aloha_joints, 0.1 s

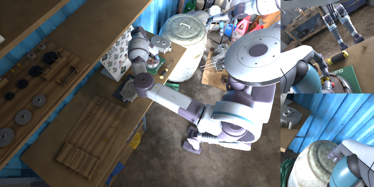R joints 62 140 -78 133 66 -11 48, 299 -652 152, -1 0 -100, 94 -35 0, 119, tips 21 -14 152, 30 130 154, 6 130 155. L joints 110 -3 -91 60 120 -100 -111, 658 -211 91, -1 -1 -100, 100 8 -1, 4, tips 27 -41 133, 31 -74 135, 9 -56 79. Torso joints 447. Base. Camera 324 556 1185, 23 -37 -90, -89 -44 -5
[1.921, -0.048, -1.592, 1.042, 2.092, -1.744, -1.934, 0.03, 0.027, -0.041, 0.133, 0.031, -0.074, 0.135, 0.009, -0.056, 0.079, 1.084, 2.438, -1.365, 2.315, 1.147, -0.192, 0.842, 1.00, 0.021, -0.014, 0.152, 0.030, 0.130, 0.154, 0.006, 0.130, 0.155, 0.447, 0.000, 0.000, 0.000]

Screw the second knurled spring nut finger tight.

[1.923, -0.075, -1.598, 1.013, 2.076, -1.793, -2.002, 0.00, 0.025, -0.057, 0.125, 0.030, -0.058, 0.125, 0.009, -0.055, 0.080, 1.084, 2.438, -1.365, 2.315, 1.147, -0.192, 0.842, 1.00, 0.021, -0.014, 0.152, 0.030, 0.130, 0.154, 0.006, 0.130, 0.155, 0.447, 0.000, 0.000, 0.000]
